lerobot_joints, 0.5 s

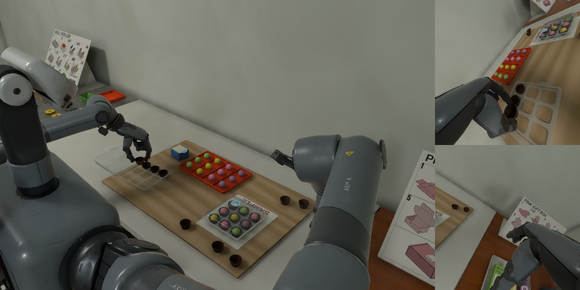R joints 55 117 -42 117 -82 62 -146, 481 -325 242, -1 1 -100, 99 -13 -1, 96, tips 17 -13 122, 29 106 123, 6 107 125, -18 107 121. L joints -17 74 18 121 83 -62 -7, 481 409 75, 0 0 -100, -89 45 0, 15, tips 17 -24 123, 25 -68 125, 6 -44 71, -13 -40 63. Torso joints 536. Camera -87 -590 750, 60 63 -49, 72 -69 -1
{"right_j1.pos": 54.9, "right_j2.pos": 117.4, "right_j3.pos": -42.1, "right_j4.pos": 116.9, "right_j5.pos": -81.5, "right_j6.pos": 61.5, "right_j7.pos": -146.3, "right_grip.pos": 100, "right_thumb_x.pos": 16.9, "right_thumb_y.pos": -12.7, "right_thumb_z.pos": 121.9, "right_index_x.pos": 29.1, "right_index_y.pos": 106.0, "right_index_z.pos": 123.5, "right_middle_x.pos": 5.6, "right_middle_y.pos": 107.0, "right_middle_z.pos": 124.6, "right_ring_x.pos": -18.0, "right_ring_y.pos": 106.8, "right_ring_z.pos": 121.1, "left_j1.pos": -16.9, "left_j2.pos": 74.0, "left_j3.pos": 18.5, "left_j4.pos": 120.9, "left_j5.pos": 82.8, "left_j6.pos": -62.1, "left_j7.pos": -7.4, "left_grip.pos": 16, "left_thumb_x.pos": 16.7, "left_thumb_y.pos": -24.0, "left_thumb_z.pos": 123.4, "left_index_x.pos": 25.4, "left_index_y.pos": -68.2, "left_index_z.pos": 124.6, "left_middle_x.pos": 5.6, "left_middle_y.pos": -43.6, "left_middle_z.pos": 71.3, "left_ring_x.pos": -13.2, "left_ring_y.pos": -40.3, "left_ring_z.pos": 63.2, "t1.pos": 535.5}

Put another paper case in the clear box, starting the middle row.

{"right_j1.pos": 54.9, "right_j2.pos": 117.5, "right_j3.pos": -42.1, "right_j4.pos": 116.9, "right_j5.pos": -81.5, "right_j6.pos": 61.5, "right_j7.pos": -146.3, "right_grip.pos": 100, "right_thumb_x.pos": 16.8, "right_thumb_y.pos": -12.7, "right_thumb_z.pos": 121.9, "right_index_x.pos": 29.1, "right_index_y.pos": 105.9, "right_index_z.pos": 123.5, "right_middle_x.pos": 5.6, "right_middle_y.pos": 107.0, "right_middle_z.pos": 124.6, "right_ring_x.pos": -18.0, "right_ring_y.pos": 106.8, "right_ring_z.pos": 121.1, "left_j1.pos": -19.0, "left_j2.pos": 72.8, "left_j3.pos": 20.2, "left_j4.pos": 120.4, "left_j5.pos": 83.1, "left_j6.pos": -62.7, "left_j7.pos": -9.3, "left_grip.pos": 12, "left_thumb_x.pos": 17.1, "left_thumb_y.pos": -26.8, "left_thumb_z.pos": 122.9, "left_index_x.pos": 25.5, "left_index_y.pos": -66.1, "left_index_z.pos": 124.2, "left_middle_x.pos": 5.6, "left_middle_y.pos": -43.6, "left_middle_z.pos": 71.2, "left_ring_x.pos": -13.1, "left_ring_y.pos": -40.4, "left_ring_z.pos": 63.2, "t1.pos": 535.5}
